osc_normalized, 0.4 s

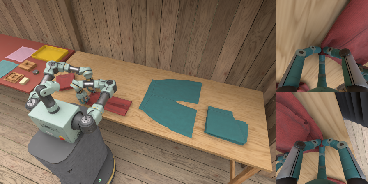R 353 78 17, 7 0 -100, -50 87 -4, 2, tips 0 -11 144, 7 4 142, -7 3 142. L 494 77 15, -2 0 -100, -50 -87 1, 7, tips 0 12 144, 10 -6 144, -9 -5 144. Base. Camera -393 -761 1226, 62 26 -74, 36 -93 -3

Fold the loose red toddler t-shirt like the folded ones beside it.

[0.000, 0.000, 0.000, 0.000, 0.000, 0.000, 0.75, 0.000, 0.000, 0.000, 0.000, 0.000, 0.000, 0.000, 0.000, 0.000, -0.003, 0.003, -0.008, 0.000, 0.000, 0.000, 0.72, 0.000, -0.122, -0.078, -0.142, 0.079, -0.125, 0.140, 0.080, -0.127, 0.000, 0.000, 0.000]
